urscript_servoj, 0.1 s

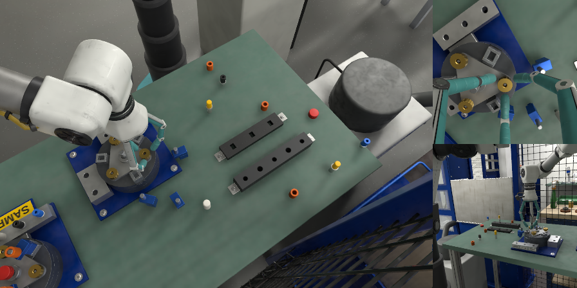R joints 52 96 -76 114 -97 67 -163, 310 -452 90, 0 0 -100, 100 5 0, 32, tips 0 -23 200, 19 11 200, -19 11 199. Torso joints 476. Base. Camera 593 -598 742, -21 35 -91, 86 51 -1
servoj([0.9070, 1.6828, -1.3274, 1.9947, -1.6892, 1.1646, -2.8492])
rq_move(208)
set_thumb([0.000, -0.023, 0.200])
set_index([0.019, 0.011, 0.200])
set_middle([-0.019, 0.011, 0.199])
set_torso([0.476])
set_base([0.000, 0.000, 0.0000])

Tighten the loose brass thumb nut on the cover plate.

servoj([0.9057, 1.6826, -1.3278, 1.9965, -1.6908, 1.1636, -2.8503])
rq_move(216)
set_thumb([0.000, -0.019, 0.200])
set_index([0.015, 0.009, 0.200])
set_middle([-0.016, 0.010, 0.199])
set_base([0.000, 0.000, 0.0001])
